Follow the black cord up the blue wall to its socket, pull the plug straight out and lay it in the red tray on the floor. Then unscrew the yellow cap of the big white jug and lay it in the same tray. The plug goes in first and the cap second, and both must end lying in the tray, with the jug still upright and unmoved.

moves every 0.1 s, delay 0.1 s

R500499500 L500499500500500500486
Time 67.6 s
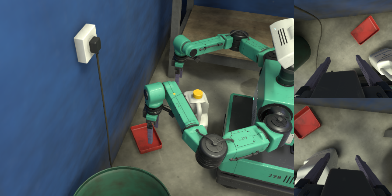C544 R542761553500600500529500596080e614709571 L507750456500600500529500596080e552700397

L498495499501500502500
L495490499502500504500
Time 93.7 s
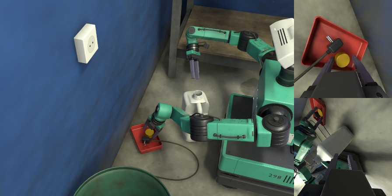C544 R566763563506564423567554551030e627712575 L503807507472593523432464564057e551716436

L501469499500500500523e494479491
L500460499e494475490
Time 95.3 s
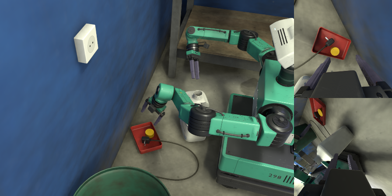C544 R566763563506564423567554551030e627711575 L503779507472593523432464564080e548699429

hold
hold
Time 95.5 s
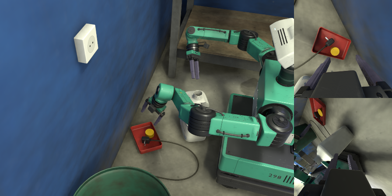C544 R566763563506564423567554551030e627711575 L503779507472593523432464564080e548699429

done
